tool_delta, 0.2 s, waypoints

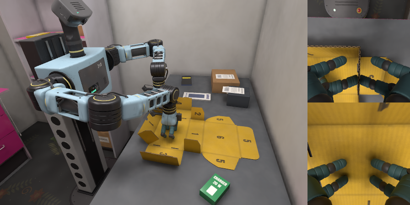R 39 563 660, 1 100 0, 29 0 96, 40, tips 19 -28 112, 19 28 112, -19 28 113, -19 -28 113. L -1 512 819, 0 100 0, 29 0 96, 40, tips 19 28 112, 19 -28 112, -19 -6 106, -19 7 106. Base. Camera 1342, -4 50 87, 100 7 0

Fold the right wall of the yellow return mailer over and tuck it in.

R501500514500500500509t500496503i500510504m500506503r500498502 L472500512500500500499t500500500i500499500m500510491r500490491 B500500500
